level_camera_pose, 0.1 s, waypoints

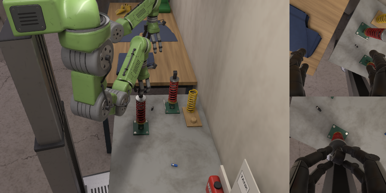R -15 763 997, 0 100 0, 53 0 -85, 19, tips 18 -17 147, 18 17 147, -18 18 146, -18 -18 147. L 46 679 1330, 0 100 0, 47 0 -88, 126, tips 18 74 147, 18 -74 147, -18 -74 147, -18 74 147. Base. Camera 1038, 1 63 78, 100 -1 0
R496691499500600500553500415019t500500500i500500500m500500500r500500500 L512670583500600500547500412126t500500500i500500500m500500500r500500500 B500500500

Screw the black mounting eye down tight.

R496691499500600499528500404005t500506500i500494500m500492500r500508500 L511670582499600500547500412126
